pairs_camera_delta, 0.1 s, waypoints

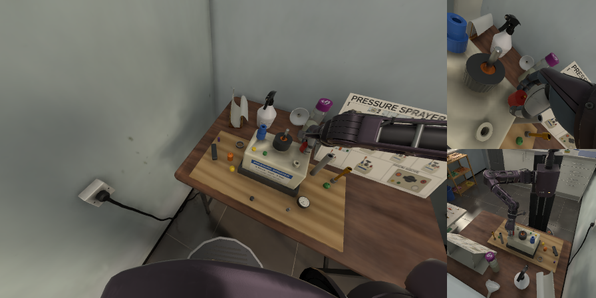R 286 -10 533, 0 60 80, 31 -76 57, 34, tips 12 16 104, 20 62 105, 6 63 106, -8 34 53, -18 33 49. Base. Camera 611, 0 -60 -80

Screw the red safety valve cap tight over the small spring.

position x=+1 y=+0 z=-1 rotation rx=-0.1 ry=-16.4 rz=-22.0 grip=-1 thumb thumb_x=+0 thumb_y=+0 thumb_z=+0 index index_x=+0 index_y=+0 index_z=+0 middle middle_x=+0 middle_y=-1 middle_z=+0 ring ring_x=+0 ring_y=+0 ring_z=+2 little little_x=+0 little_y=+0 little_z=+1 | base forward=+0 left=+0 turn_left=+0.0
